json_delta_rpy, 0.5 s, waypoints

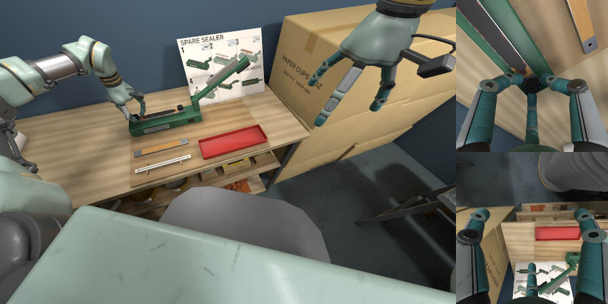R 423 -159 329, 0 0 -100, 0 100 0, 142, tips 0 -82 147, 71 41 147, -71 41 147. L 494 503 96, 0 0 -100, -90 -44 0, 33, tips 0 25 146, 21 -13 146, -22 -12 146. Base. Camera 96 17 544, 55 12 -83, 21 -98 0

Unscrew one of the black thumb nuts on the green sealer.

{"right": {"position": {"x": 0.0, "y": -0.5, "z": -0.1}, "rotation": {"roll": 0.1, "pitch": 0.0, "yaw": 0.0}}, "left": {"position": {"x": -0.3, "y": 0.9, "z": 1.2}, "rotation": {"roll": -0.1, "pitch": 0.0, "yaw": -4.5}, "thumb": {"thumb_x": 0.0, "thumb_y": -0.7, "thumb_z": 0.1}, "index": {"index_x": 0.1, "index_y": -0.1, "index_z": 0.0}, "middle": {"middle_x": -0.1, "middle_y": 0.0, "middle_z": -0.1}}}
